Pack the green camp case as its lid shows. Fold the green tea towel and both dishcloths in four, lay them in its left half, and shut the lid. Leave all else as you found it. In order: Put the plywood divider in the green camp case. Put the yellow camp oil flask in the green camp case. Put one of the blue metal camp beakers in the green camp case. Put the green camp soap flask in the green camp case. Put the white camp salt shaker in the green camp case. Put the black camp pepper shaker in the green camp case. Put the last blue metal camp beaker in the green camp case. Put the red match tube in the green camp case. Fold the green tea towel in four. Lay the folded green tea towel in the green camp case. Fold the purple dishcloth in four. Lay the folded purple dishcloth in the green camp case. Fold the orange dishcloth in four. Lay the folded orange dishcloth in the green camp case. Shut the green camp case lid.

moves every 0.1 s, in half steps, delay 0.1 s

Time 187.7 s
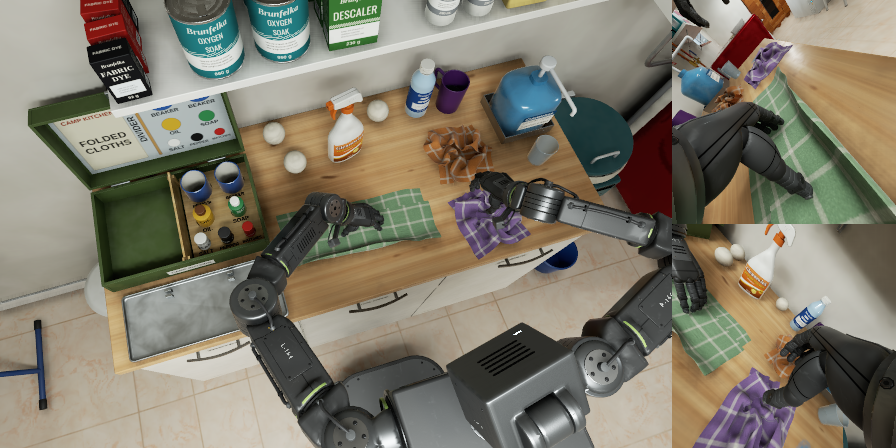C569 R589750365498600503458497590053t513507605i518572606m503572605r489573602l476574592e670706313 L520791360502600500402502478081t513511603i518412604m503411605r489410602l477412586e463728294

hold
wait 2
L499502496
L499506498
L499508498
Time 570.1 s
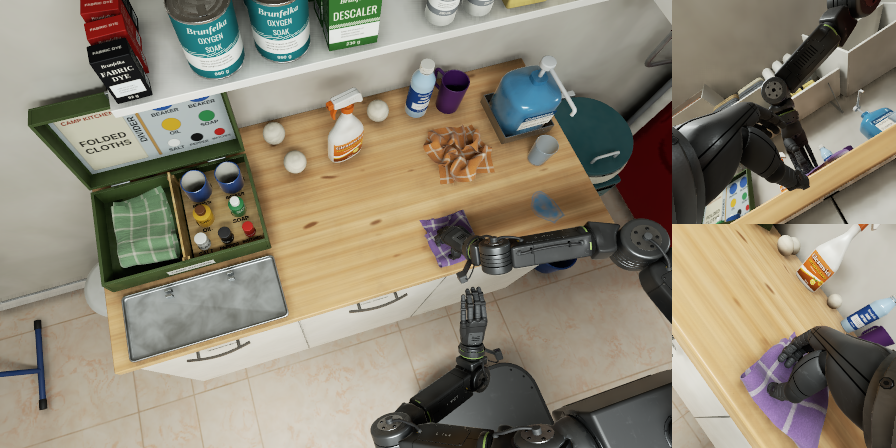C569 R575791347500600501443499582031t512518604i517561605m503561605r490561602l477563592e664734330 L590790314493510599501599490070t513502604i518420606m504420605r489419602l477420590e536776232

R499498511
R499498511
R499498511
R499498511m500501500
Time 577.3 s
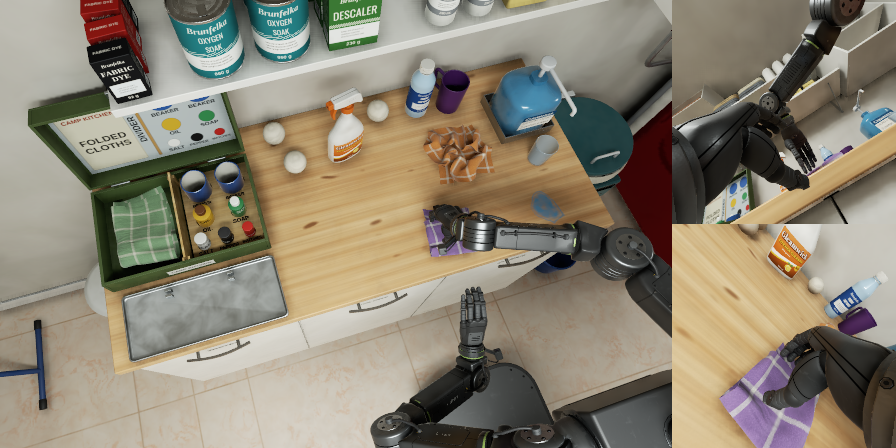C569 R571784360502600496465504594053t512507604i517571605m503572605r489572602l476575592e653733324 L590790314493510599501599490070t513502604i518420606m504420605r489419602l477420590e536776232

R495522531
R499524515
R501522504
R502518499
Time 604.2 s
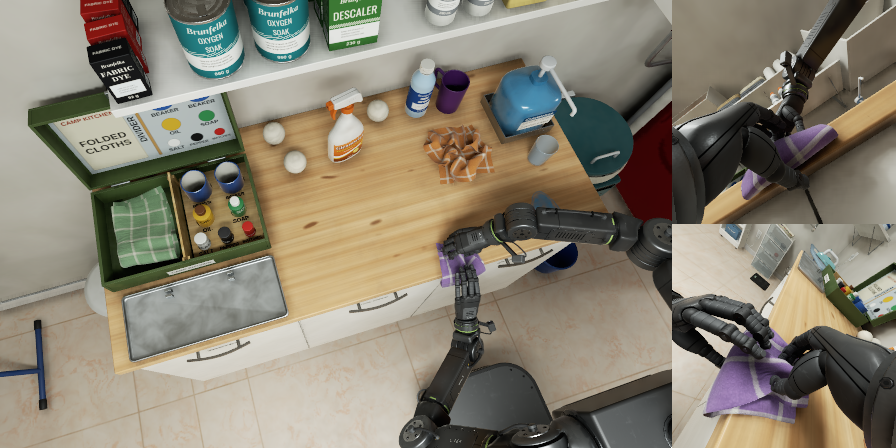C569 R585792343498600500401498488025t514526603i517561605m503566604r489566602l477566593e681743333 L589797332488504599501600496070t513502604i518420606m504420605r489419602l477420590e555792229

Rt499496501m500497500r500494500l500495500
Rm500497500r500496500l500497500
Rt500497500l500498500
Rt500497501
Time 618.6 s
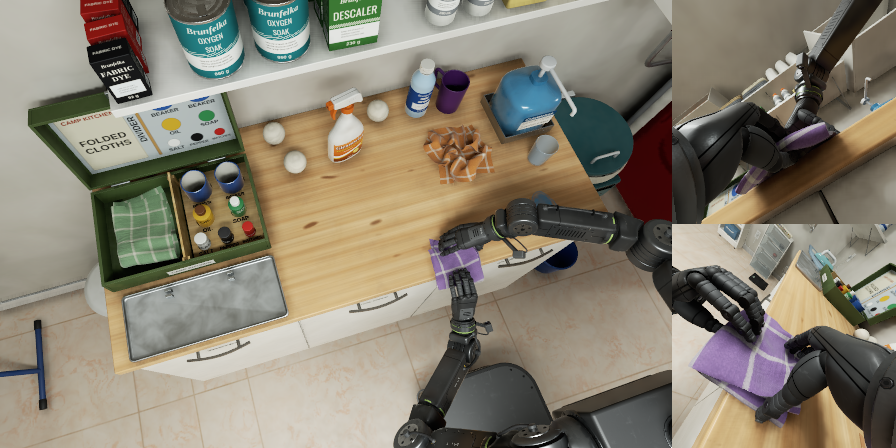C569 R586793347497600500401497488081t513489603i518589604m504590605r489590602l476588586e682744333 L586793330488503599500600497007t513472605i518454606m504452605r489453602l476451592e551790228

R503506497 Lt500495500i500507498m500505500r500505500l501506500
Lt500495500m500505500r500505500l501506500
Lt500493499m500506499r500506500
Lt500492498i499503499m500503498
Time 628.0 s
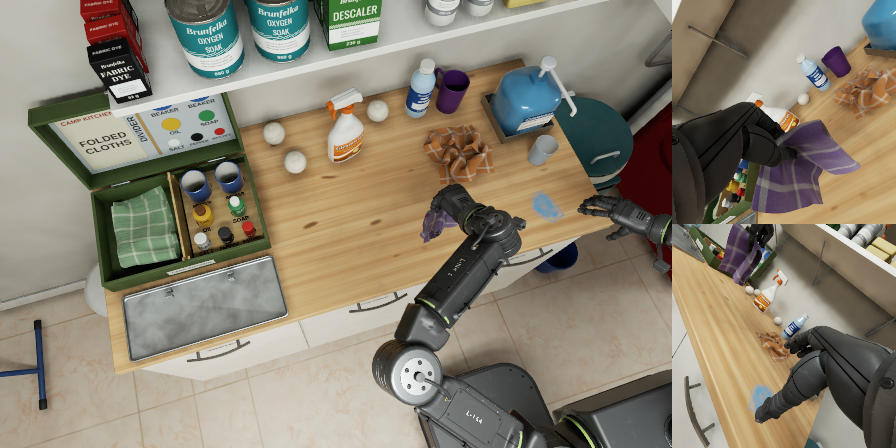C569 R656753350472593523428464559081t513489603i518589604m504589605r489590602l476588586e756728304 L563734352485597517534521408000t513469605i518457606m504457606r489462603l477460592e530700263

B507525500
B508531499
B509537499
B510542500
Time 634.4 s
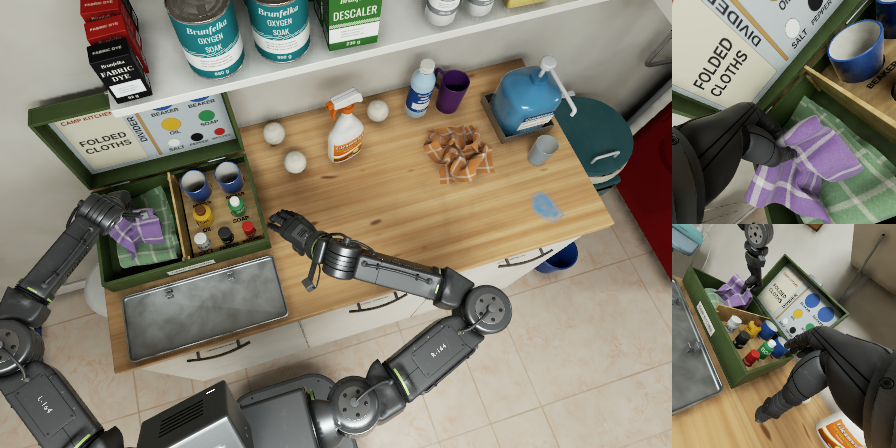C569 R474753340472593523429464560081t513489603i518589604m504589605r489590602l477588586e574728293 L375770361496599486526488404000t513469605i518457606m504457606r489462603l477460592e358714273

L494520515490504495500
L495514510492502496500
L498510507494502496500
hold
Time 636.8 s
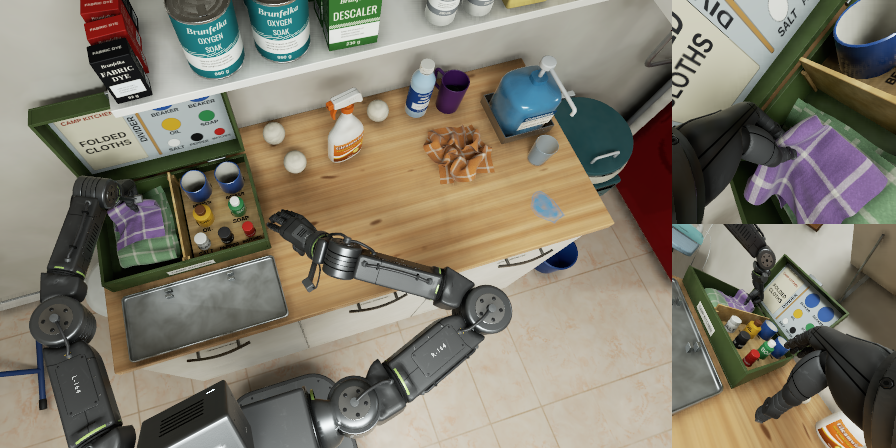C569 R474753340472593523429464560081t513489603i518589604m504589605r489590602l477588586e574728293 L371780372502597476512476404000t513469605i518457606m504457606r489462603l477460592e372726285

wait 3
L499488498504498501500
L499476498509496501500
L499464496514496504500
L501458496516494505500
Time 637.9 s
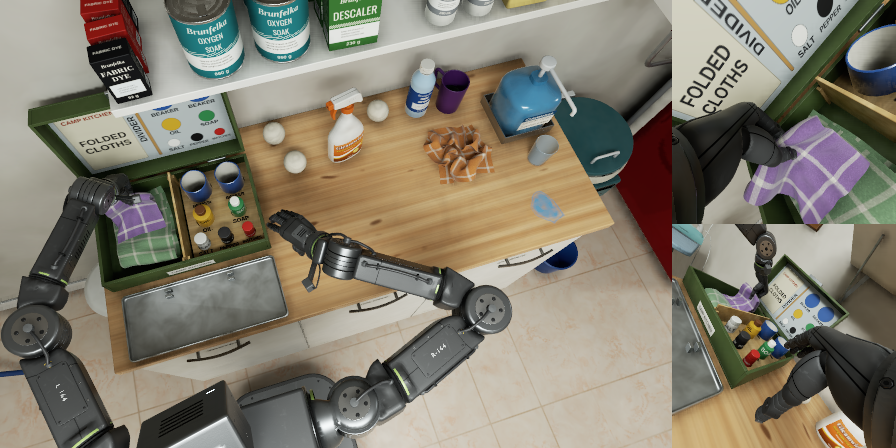C569 R474753340472593523429464560081t513489603i518589604m504589605r489590602l477588586e574728293 L371770373498600490518491402000t513469605i518457606m504457606r489462603l477460592e365719280

L501450496532490513500
L500450494532488513500
L501454491532488513500
L503458491534490514500
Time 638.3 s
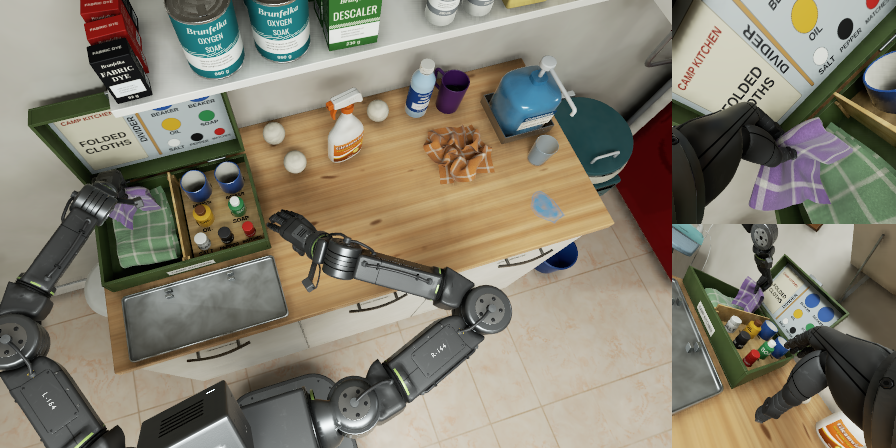C569 R474753340472593523429464560081t513489603i518589604m504589605r489590602l476588586e574728293 L371761373491599508525510404000t513469605i518457606m504457606r489462603l477460592e360713274

L503470489536492513500
L503484484538496513500
L505496482540498512500
L506504479540500512500
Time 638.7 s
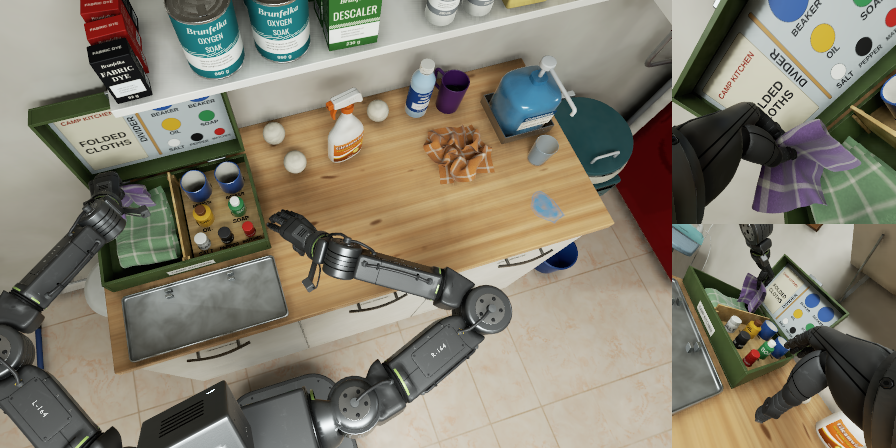C569 R474753340472593523429464560081t513489603i518589604m504589605r489590602l476588586e574728293 L371756372482594529528533410000t513469605i518457606m504457606r489462603l477460592e355710269

L506506479542500512500e474532477
L506506479539502510500e480532483
L506504481537502511500
L505504484533500510500
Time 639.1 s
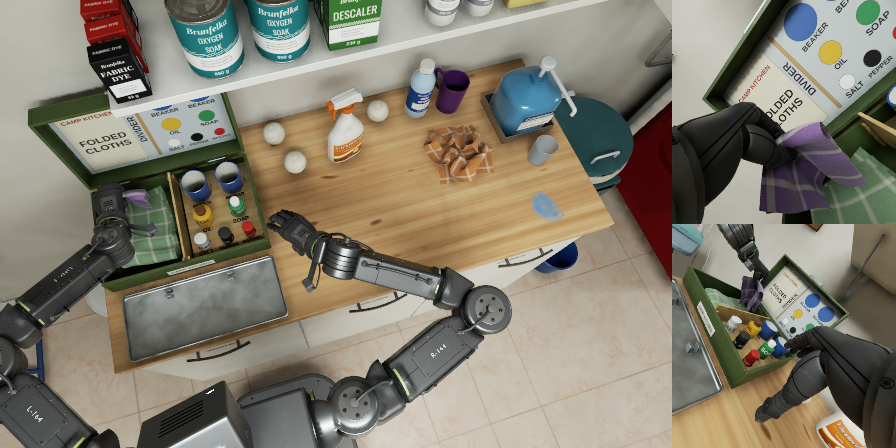C569 R474753340472593523429464560081t513489603i518589604m504589605r489590602l477588586e574728293 L372757369476583551524556421000t513469605i518457606m504457606r489462603l477460592e350715265

L504504486526500508500
L503504489519500506500
L502502493511500503500
hold
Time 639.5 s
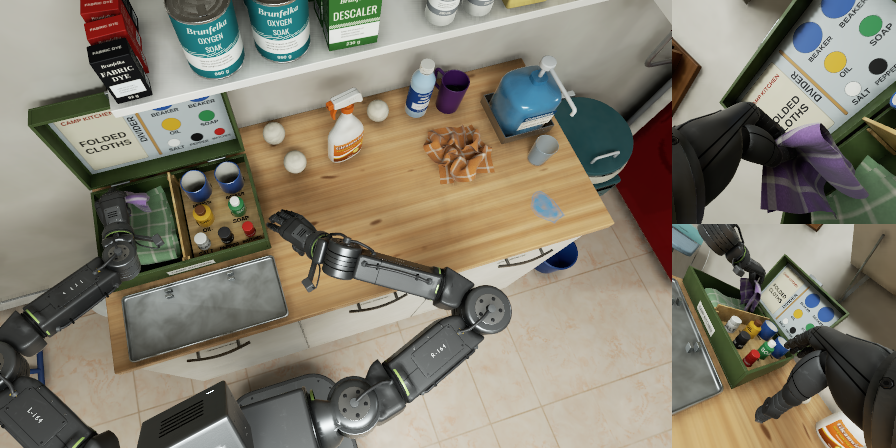C569 R474753340472593523429464560081t513489603i518589604m504589605r489590602l477588586e574728293 L373758367472573562521568430000t513469605i518457606m504457606r489462603l477460592e348721263

hold
hold
hold
hold
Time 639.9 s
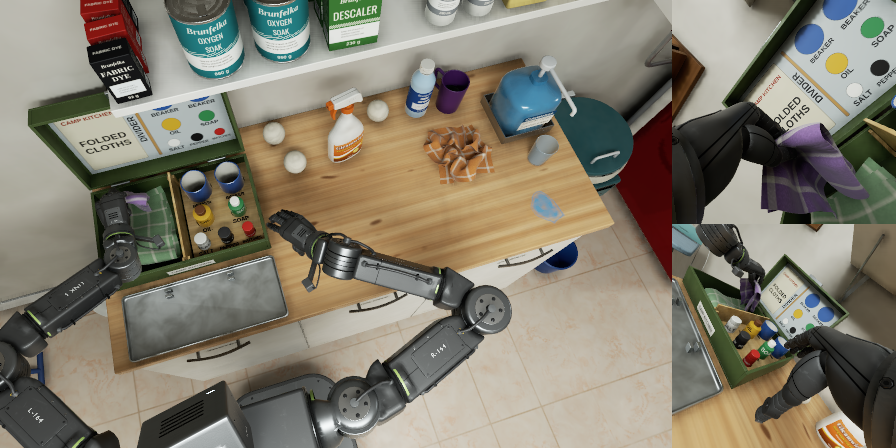C569 R474753340472593523429464560081t513489603i518589604m504589605r489590602l476588586e574728293 L373758367472572563521569431000t513469605i518457606m504457606r489462603l477460592e348721263

hold
L504484492494502500500
L506468487486504496500
L510450480477506495500e498446486
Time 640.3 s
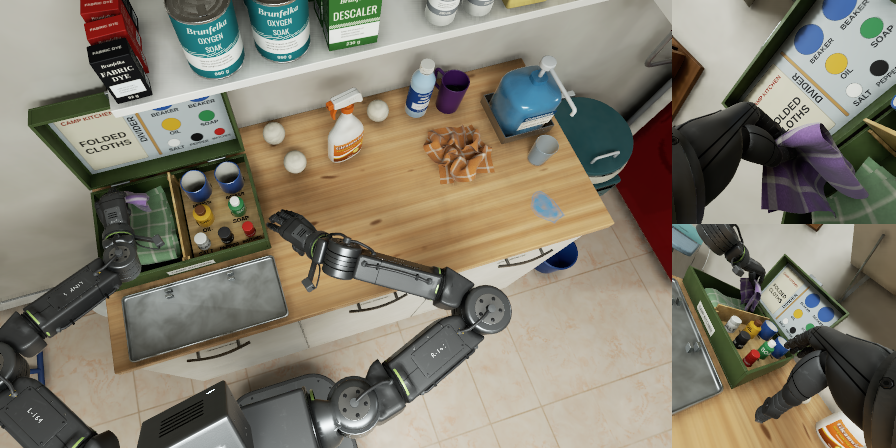C569 R474753340472593523429464560081t513489603i518589604m504589605r489590602l477588586e574728293 L373756367472573562521568429000t513469605i518457606m504457606r489462603l477460592e348721263

L513440477470508493500
L522436470468508492500
L529442465468510492500
L536452461472508492500
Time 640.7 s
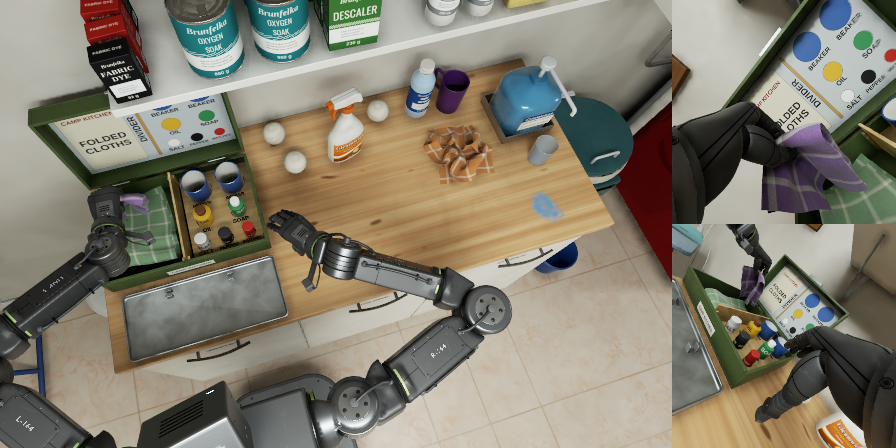C569 R474753340472593523429464560081t513489603i518589604m504589605r489590602l477588586e574728293 L376747363478584550520554418000t513469605i518457606m504457606r489462603l477460592e348711260

L541460457477508495500
L546470453482506495500
L549476450484506497500e508468493
L549482450484506497500e508470493
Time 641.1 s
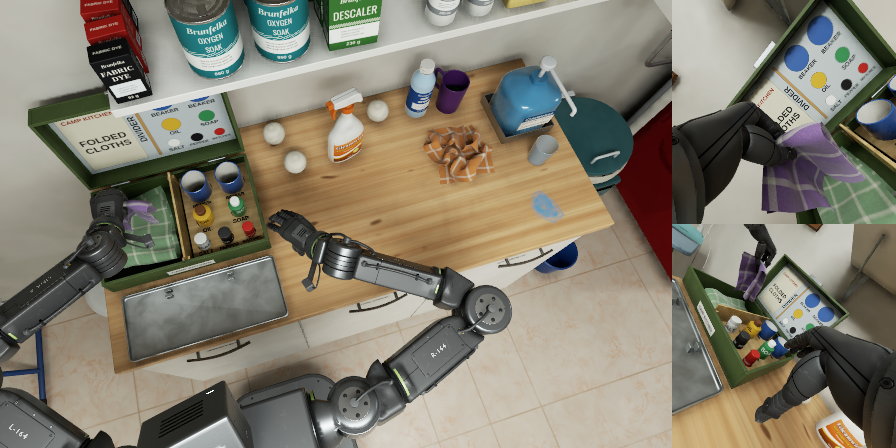C569 R474753340472593523429464560081t513489603i518589604m504589605r489590602l476588586e574728293 L384741355483591539518541411000t513469605i518457606m504457606r489462603l477460592e348704257

L550482452485508499500e509470495
L550482452484508497500
L550482452484506497500
L546484453485506499500
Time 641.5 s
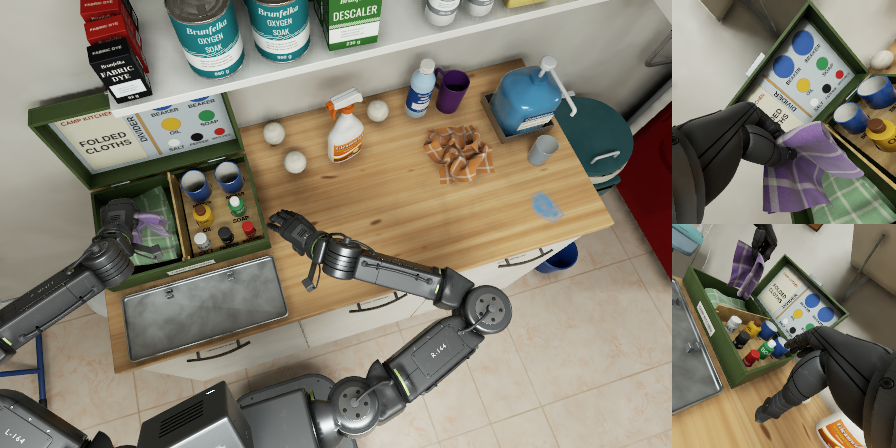C569 R474752340472593523429464560081t513489603i518589604m504589605r489590602l476588586e574728293 L392738347486594531515533407000t513469605i518457606m504457606r489462603l477460592e349699256

L539484460487506498500
L532488469
L522492476493502498500
L512494486
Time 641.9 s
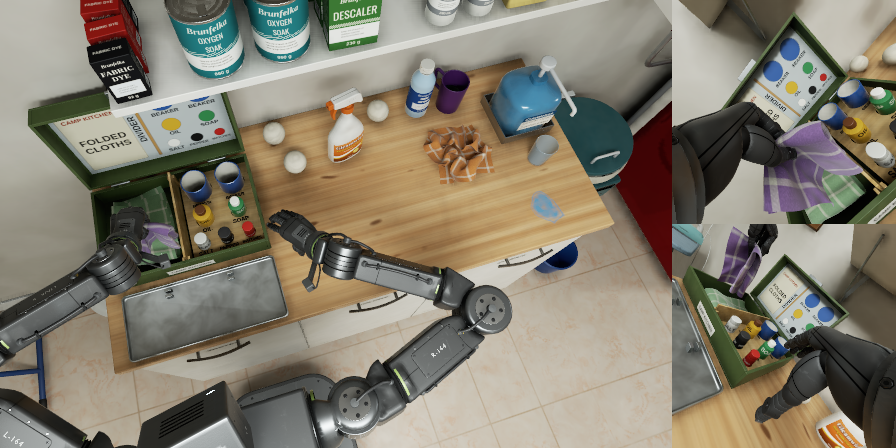C569 R474753340472593523429464560081t513489603i518589604m504589605r489590602l477588586e574728293 L399736340488596525512526404000t513469605i518457606m504457606r489462603l477460592e351695255

hold
hold
hold
hold
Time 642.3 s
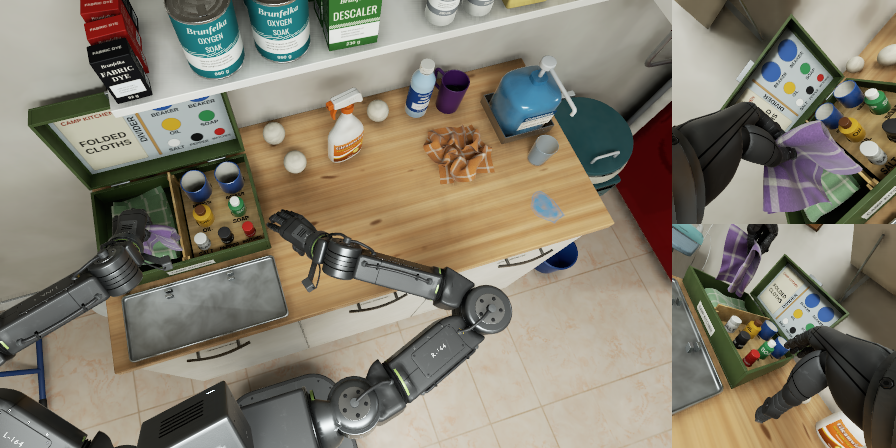C569 R474753340472593523429464560081t513489603i518589604m504589605r489590602l477588586e574728293 L400735339488596524512525404000t513469605i518457606m504457606r489462603l477460592e351695255

B499498500
B496492500
B491483500
B486473501
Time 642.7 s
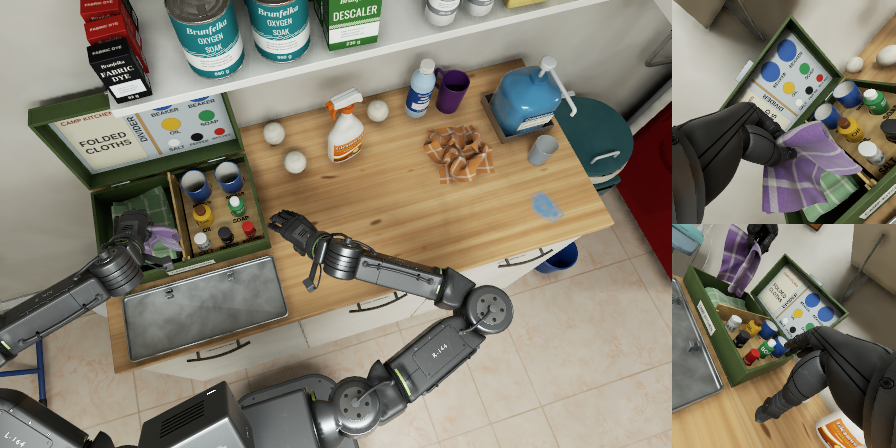C569 R475753340473593523428464560081t513489603i518589604m504589605r489590602l477588586e575728292 L402736339489597523512525404000t513469605i518457606m504457606r489462603l477460592e352695255

B482465501
L511496496 B479457501
B475451501
B472446501
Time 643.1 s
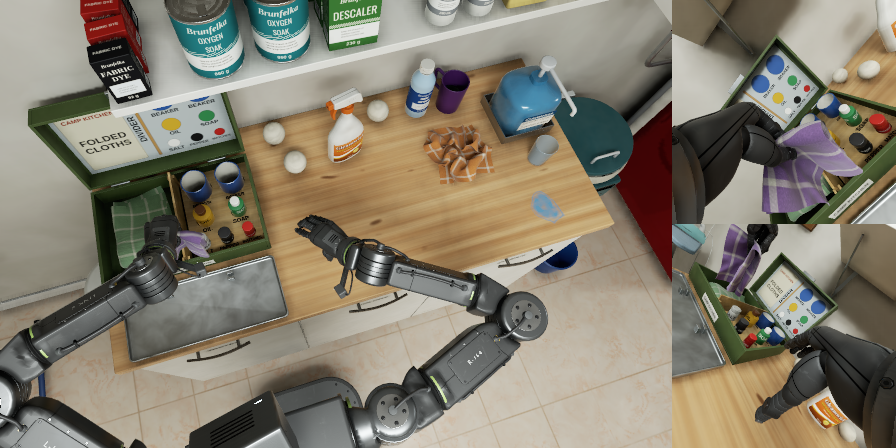C569 R493752336473593523428464560081t513489603i518589604m504589605r489590602l477588586e591728290 L420735335488596524512525404000t513469605i518457606m504457606r489462603l477460592e368695252

B470442501
B470439501
B469438501
B469438501
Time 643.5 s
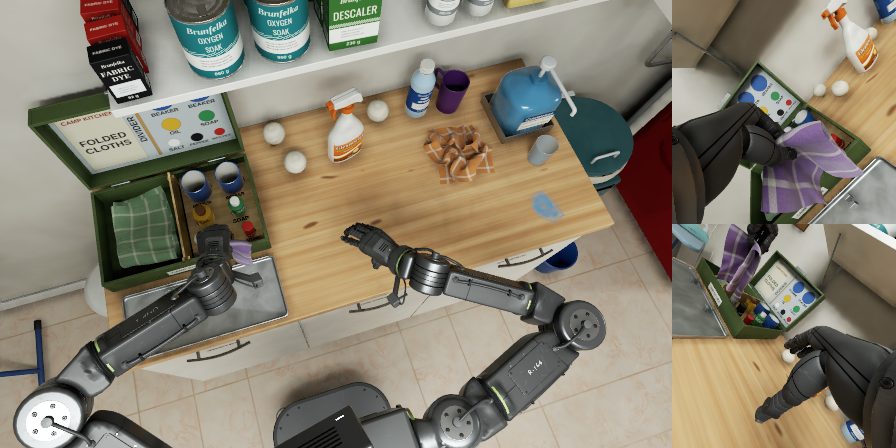C569 R521752332472593523428464560081t513489603i518589604m504589605r489590602l477588586e617728286 L447735330488596524513525404000t513469605i518457606m504457606r489462603l477460592e395695247

B469440501
B471443501
B473447501
B476453501
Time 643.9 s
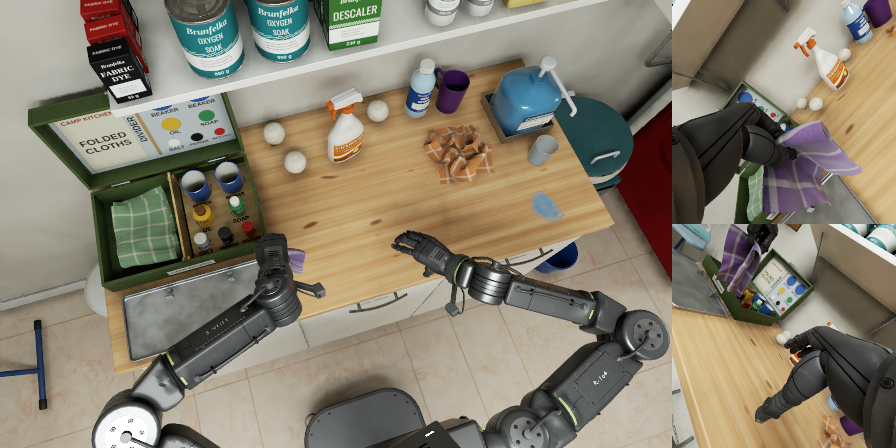C569 R549752327472593523428464559081t513489603i518589604m504589605r489590602l477588586e645728281 L475735325488596523513525404000t513469605i518457606m504457606r489462603l477460592e423695242

B480460501
B484467501
B488475501
B492485500
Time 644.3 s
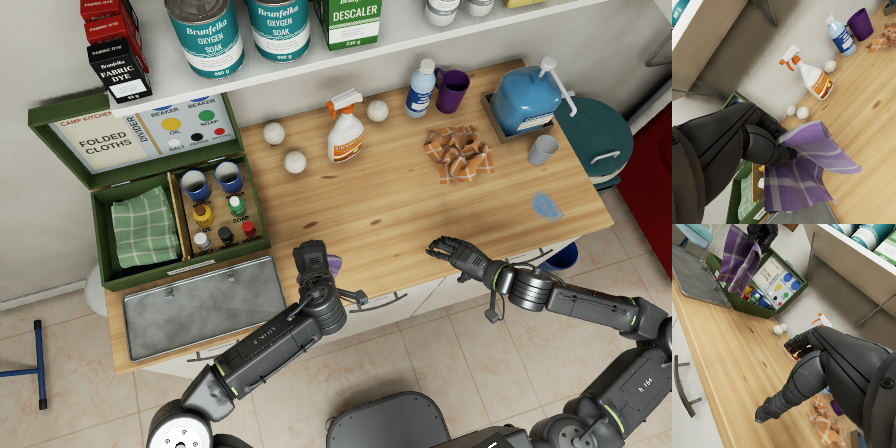C569 R566753324472593523428464559081t513489603i518589604m504589605r489590602l477588586e665728279 L493735322488596523513525404000t513469605i518457606m504457606r489462603l477460592e442695238

hold
hold
hold
hold
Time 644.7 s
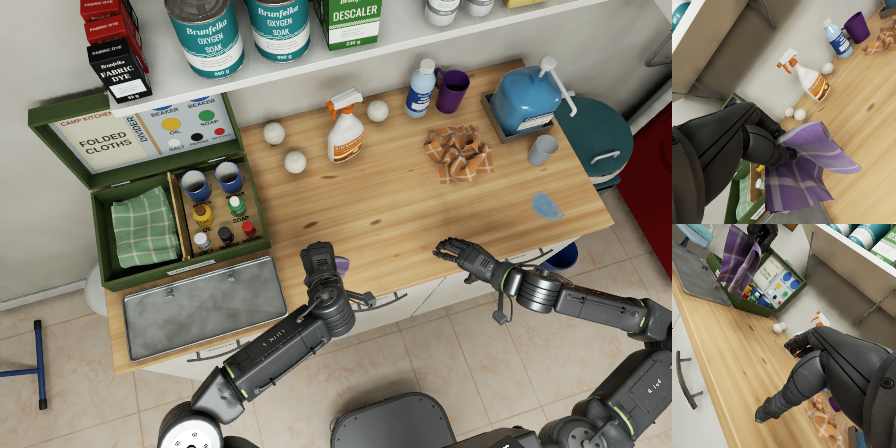C569 R568752324472593523428464559081t513489603i518589604m504589605r489590602l477588586e669728278 L495735322488597523513525404000t513469605i518457606m504457606r489462603l477460592e446695238

hold
hold
hold
hold
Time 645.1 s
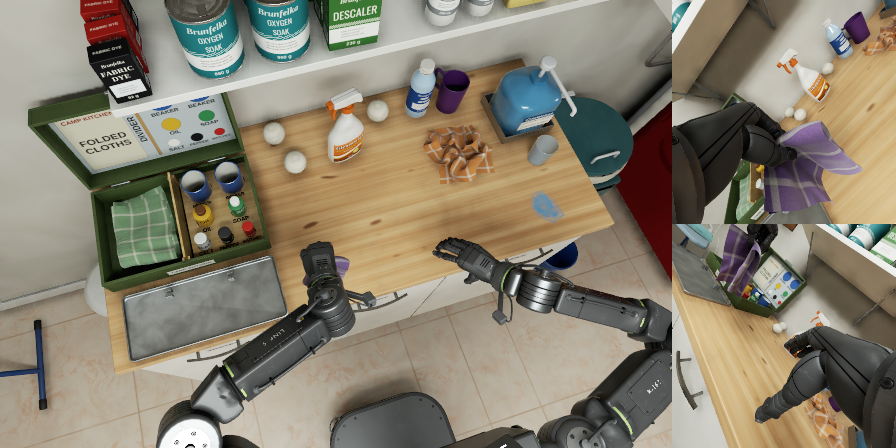C569 R569753324472593523428464559081t513489603i518589604m504589605r489590602l477588586e669728278 L495735322488596523513525404000t513469605i518457606m504457606r489462603l477460592e447695238

hold
hold
hold
hold
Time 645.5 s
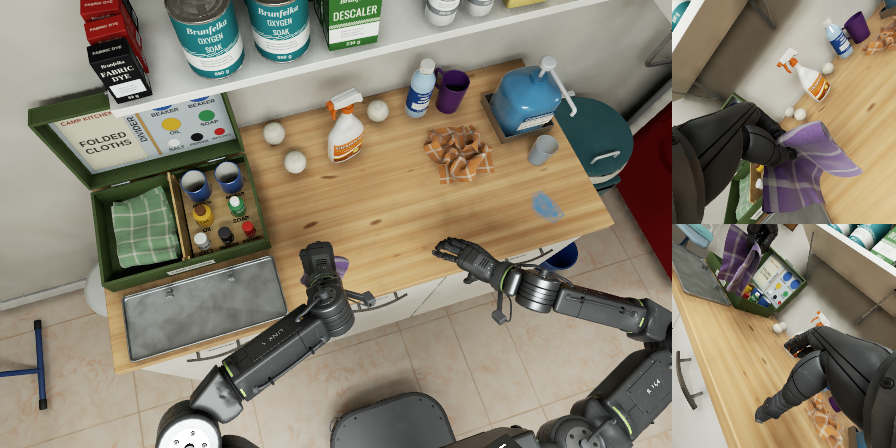C569 R568753324472593523428464559081t513489603i518589604m504589605r489590602l477588586e669728278 L495735322488597523513525404000t513469605i518457606m504457606r489462603l477460592e447695238

hold
hold
hold
L501514496
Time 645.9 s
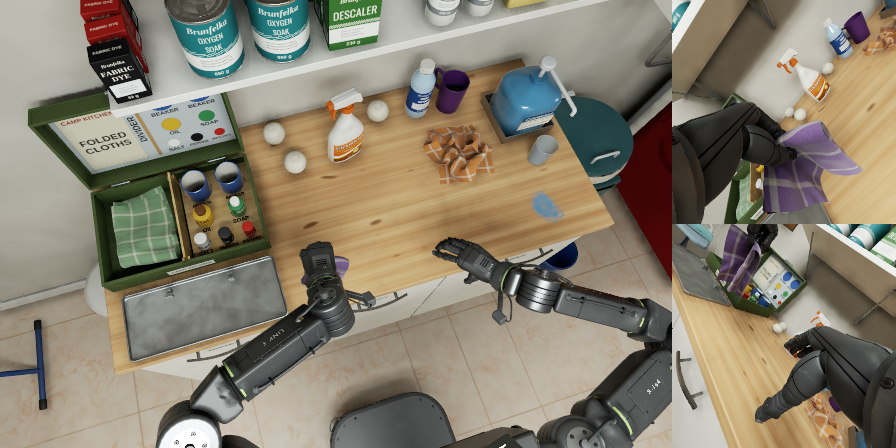C569 R568753324472593523428464559081t513489603i518589604m504589605r489590602l477588586e669728278 L495735322488596523513525404000t513469605i518457606m504457606r489462603l477460592e447695238

L504530492498500501500
L505550490
L506562487498500501500
L508570487496502501500
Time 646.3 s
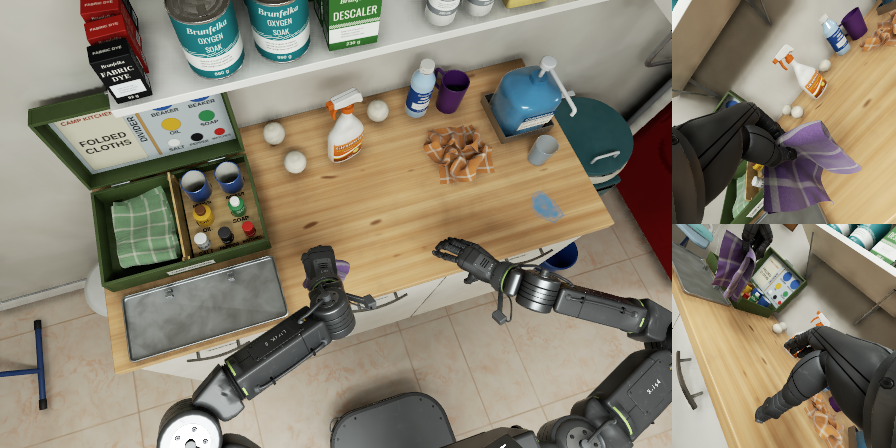C569 R568753324472593523428464559081t513489603i518589604m504589605r489590602l477588586e669728278 L496741321488597522513524404000t513469605i518457606m504457606r489462603l477460592e446696239

L508574485e499526515
L508574487496502501500e501524516
L508572487496500499500
L506560492494500500500
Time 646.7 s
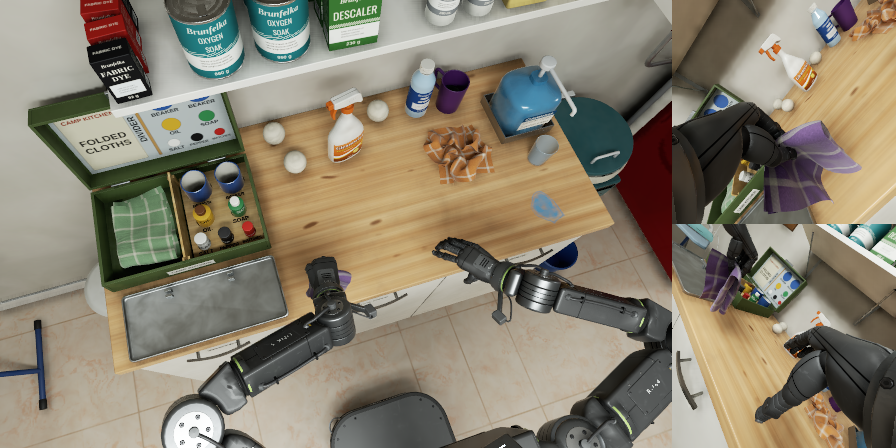C569 R568753324472593523428464559081t513489603i518589604m504589605r489590602l477588586e669728278 L497754319487597521512522403000t513469605i518457606m504457606r489462603l477460592e446701241

L502550499491500499500
L497538505491500499500
L497532509489500499500
L497530509489500497500
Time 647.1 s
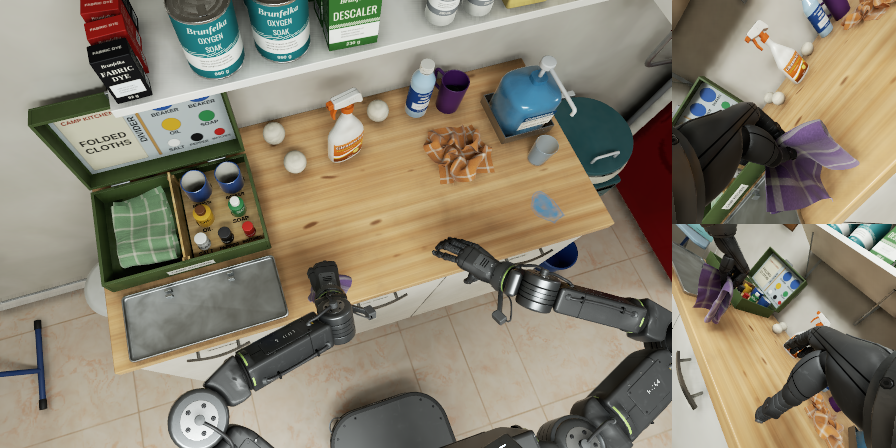C569 R568753324472593523428464559081t513489603i518589604m504589605r489590602l477588586e669728278 L497763319488598516512517402000t513469605i518457606m504457606r489462603l477460592e446705244

L496528512487500498500
L494524515487500498500
L493522517485500499500
L492522521484500497500e515502520
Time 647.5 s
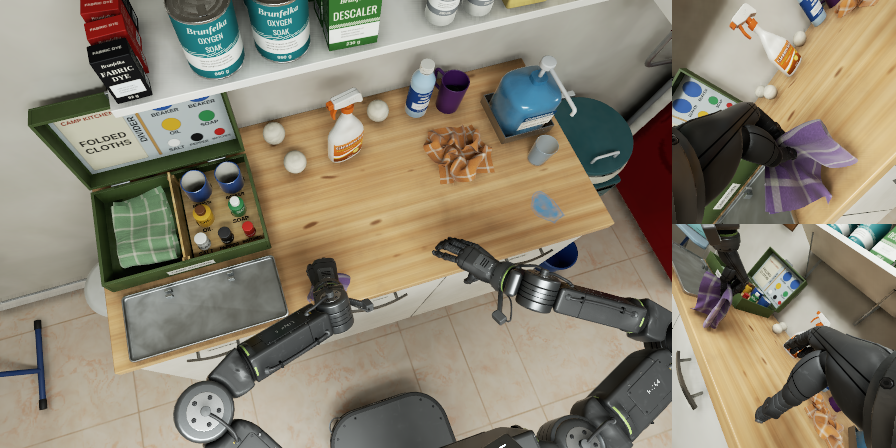C569 R568753324472593523428464559081t513489603i518589604m504589605r489590602l477588586e669728278 L497768322489599507513509401000t513469605i518457606m504457606r489462603l477460592e448707247

L492520521484500495500e518502522
L493520523484500495500
L492520521484500497500
L490520522484500497500
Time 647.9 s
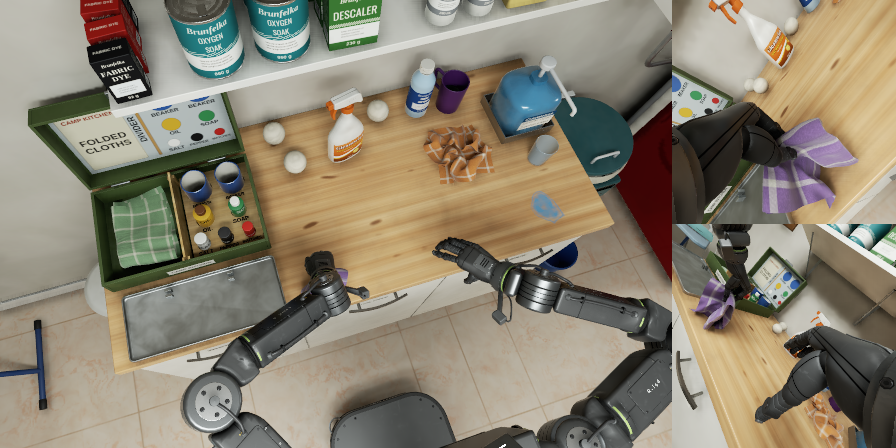C569 R569753324472593523428464559081t513489603i518589604m504589605r489590602l477588586e669728278 L495772326491600497513498401000t513469605i518457606m504457606r489462603l477460592e450708250

L492520521484500495500
L492520521484500495500
L492522521484500495500
L490522522482500495500
